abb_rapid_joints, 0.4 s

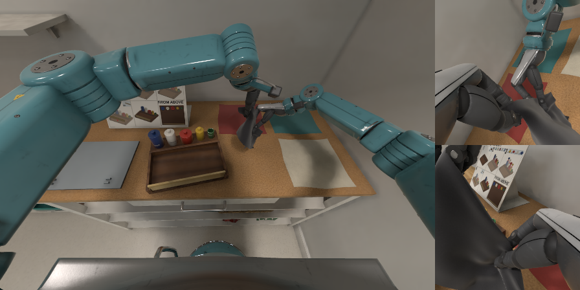R joints 72 37 -70 62 120 -61 -19, 560 -145 934, -41 49 -77, 77 64 0, 0, tips 16 42 126, 23 52 126, 2 47 125. L joints 100 4 -85 85 61 -73 57, 525 -101 1058, 2 -1 -100, -88 47 -2, 0, tips 14 -38 126, 20 -52 126, 6 -50 127. Torso joints 309. Base. Head 0 52. Camera 143 0 1358, 62 0 -79, 0 -100 0
T_ROB_R: MoveAbsJ [72.2,36.9,-70.0,62.5,120.0,-61.2,-18.8], vmax, fine, tool0;
T_ROB_R: g_MoveTo 0.0;
T_ROB_R: Set_thumb [15.7,41.9,125.8];
T_ROB_R: Set_index [22.9,52.1,126.3];
T_ROB_R: Set_middle [2.4,46.6,125.0];
T_ROB_L: MoveAbsJ [99.6,3.9,-85.0,85.2,60.8,-73.0,56.6], vmax, fine, tool0;
T_ROB_L: g_MoveTo 0.0;
T_ROB_L: Set_thumb [14.3,-38.1,125.6];
T_ROB_L: Set_index [19.6,-51.6,125.6];
T_ROB_L: Set_middle [6.4,-50.3,126.7];
Set_torso [309.3];
Set_base [0.0,0.0,0.0];
Set_head [0.1,52.0];

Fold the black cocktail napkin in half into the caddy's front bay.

T_ROB_R: MoveAbsJ [73.1,40.2,-71.8,70.0,115.4,-57.1,-14.3], vmax, fine, tool0;
T_ROB_R: Set_thumb [17.4,69.4,114.8];
T_ROB_R: Set_index [19.1,33.3,117.8];
T_ROB_R: Set_middle [4.9,39.1,121.0];
T_ROB_L: MoveAbsJ [99.3,5.7,-85.4,88.9,59.3,-75.4,61.4], vmax, fine, tool0;
T_ROB_L: Set_thumb [17.9,-64.7,114.4];
T_ROB_L: Set_index [19.4,-35.4,118.8];
T_ROB_L: Set_middle [5.0,-39.2,121.1];
Set_base [0.0,-0.1,0.0];
Set_head [0.0,52.0];
